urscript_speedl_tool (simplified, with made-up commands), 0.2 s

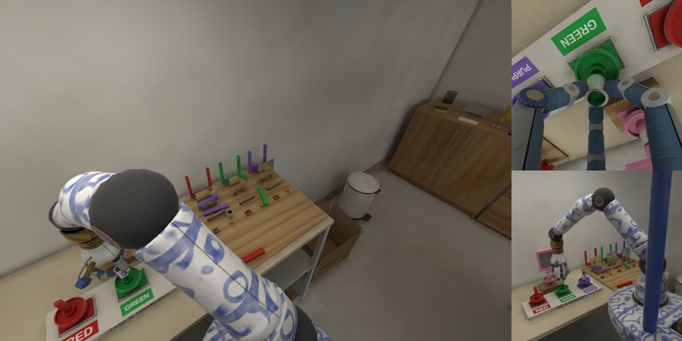R -396 627 303, 0 100 0, -91 0 42, 22, tips 0 -19 145, 16 8 146, -17 9 146. Base. Camera 1618, 0 65 76, 100 0 0

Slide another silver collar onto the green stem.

speedl(in_tool([-0.004, 0.001, 0.077, 0.00, 0.00, 0.00]), a=5)
rq_move(243)
set_thumb([0.000, 0.000, 0.000])
set_index([0.000, 0.000, 0.000])
set_middle([0.000, 0.000, 0.000])
set_base([0.000, 0.000, 0.00])
